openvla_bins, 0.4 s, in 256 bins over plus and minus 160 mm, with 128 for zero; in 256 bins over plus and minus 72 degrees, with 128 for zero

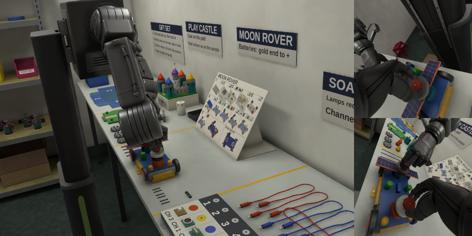R -77 109 1255, 9 94 34, 23 -35 91, 23, tips 10 20 104, 20 56 105, 5 55 105, -8 33 49, -18 33 44. L -129 72 1372, 10 93 35, 13 -36 92, 23, tips 14 -20 104, 20 -56 105, 5 -56 105, -8 -33 49, -18 -33 44. Base. Camera 1451, -9 -93 -35

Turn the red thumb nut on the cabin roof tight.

128 128 127 133 183 148 26 129 128 128 128 129 129 128 129 129 128 129 127 128 129 128 128 128 128 134 183 149 27 127 128 128 128 128 128 128 128 128 128 127 127 128 127 128 128 128 128
